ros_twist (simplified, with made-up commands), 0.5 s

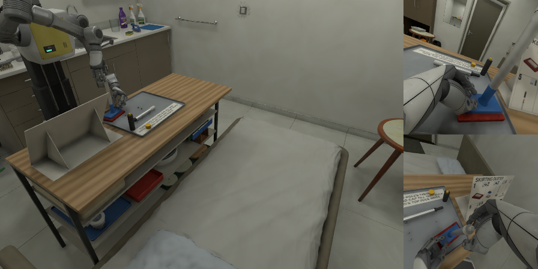R 550 -16 1090, -14 22 -97, 52 -81 -26, 34, tips 14 26 134, 25 76 136, 6 76 135, -11 76 131. L 543 27 873, 26 -78 -56, -95 -30 -2, 11, tips 16 -37 134, 26 -63 135, 7 -67 136, -11 -43 71. Base. Camera 1726 -875 1630, -41 70 -58, 86 51 0

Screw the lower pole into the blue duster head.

right_twist: {linear: {x: 0.011, y: 0.001, z: 0.000}, angular: {x: -0.01, y: 0.00, z: 1.37}}
right_gripper: {position: 0.034}
right_thumb: {thumb_x: 0.000, thumb_y: 0.000, thumb_z: 0.000}
right_index: {index_x: -0.002, index_y: -0.001, index_z: 0.000}
right_middle: {middle_x: 0.000, middle_y: 0.000, middle_z: 0.000}
right_ring: {ring_x: 0.000, ring_y: 0.000, ring_z: 0.000}
left_twist: {linear: {x: 0.000, y: 0.000, z: 0.000}, angular: {x: 0.00, y: 0.00, z: 0.00}}
left_gripper: {position: 0.011}
left_thumb: {thumb_x: 0.000, thumb_y: 0.000, thumb_z: 0.000}
left_index: {index_x: 0.000, index_y: 0.000, index_z: 0.000}
left_middle: {middle_x: 0.000, middle_y: 0.006, middle_z: -0.001}
left_ring: {ring_x: 0.000, ring_y: 0.000, ring_z: 0.000}
cmd_vel: {linear: {x: 0.000, y: 0.000}, angular: {z: 0.000}}
